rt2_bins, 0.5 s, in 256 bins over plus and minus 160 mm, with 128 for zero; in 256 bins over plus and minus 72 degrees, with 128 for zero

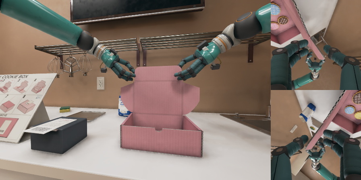R 647 -97 1170, 38 76 -53, -80 -2 -60, 34, tips 0 -26 145, 12 25 147, -12 25 147. L 650 104 1170, 36 -77 -53, 81 -3 59, 34, tips 0 26 146, 12 -25 147, -12 -24 146. Base. Head 9 2. Camera 198 15 1107, 99 16 -3, 16 -99 0

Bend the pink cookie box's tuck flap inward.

0 114 130 126 108 99 153 192 128 129 128 128 127 128 128 128 128 119 113 126 139 109 113 190 128 127 129 128 129 128 128 129 128 128 128 128 128 128
